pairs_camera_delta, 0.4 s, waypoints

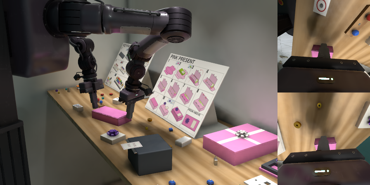R -40 98 1281, -13 91 39, -65 22 -73, 0. L -206 63 1416, 16 98 15, 65 -21 73, 0. Base. Camera 1265, -2 -96 -27

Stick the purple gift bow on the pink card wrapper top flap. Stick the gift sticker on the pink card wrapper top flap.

R: position x=+0 y=-10 z=-3 rotation rx=+0.0 ry=+0.1 rz=-0.4 grip=+1 | L: position x=-1 y=-10 z=-3 rotation rx=+0.5 ry=-0.6 rz=+0.4 | base forward=+0 left=+0 turn_left=+0.0
